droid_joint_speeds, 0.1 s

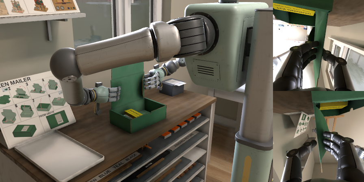R joints 64 60 -98 92 -2 49 -34, 530 -130 943, 8 98 -17, -100 8 1, 18, tips 0 -14 140, 23 22 145, 0 22 145, -23 24 145. L joints 77 47 -119 88 17 44 -21, 549 57 938, 3 -98 -18, 100 4 -1, 3, tips 0 10 144, 23 -7 143, 0 -10 146, -23 -12 146. Torso joints 749. Base. Camera -336 924 1382, 62 -71 -34, -76 -65 -1

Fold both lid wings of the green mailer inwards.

[0.02, -0.14, 0.00, -0.16, -0.05, 0.13, 0.00, 0.77, 0.000, -0.024, 0.017, 0.000, 0.000, 0.000, 0.000, 0.000, 0.000, 0.000, 0.016, 0.007, 0.00, 0.00, 0.00, 0.00, 0.00, 0.00, 0.00, 1.00, 0.000, 0.000, 0.000, 0.000, 0.000, 0.000, 0.000, 0.000, 0.000, 0.000, 0.000, 0.000, 0.000, 0.000, 0.000, 0.00]
